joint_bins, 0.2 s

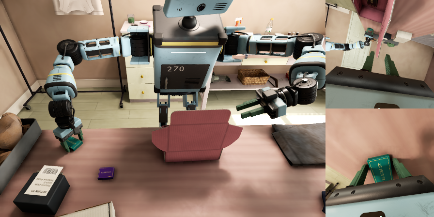R joints 121 80 -120 91 -90 65 -50, 426 -557 15, 1 -1 -100, 87 -49 1, 72. L joints 135 50 -117 93 -6 49 95, 544 137 283, 2 -93 -37, 100 4 -4, 31. Torso joints 421. Base. Camera 1044 -178 687, -79 5 -61, 5 100 1

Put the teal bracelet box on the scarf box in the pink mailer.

127 127 128 127 128 127 128 167 128 128 128 128 128 128 128 71 128 128 128 128
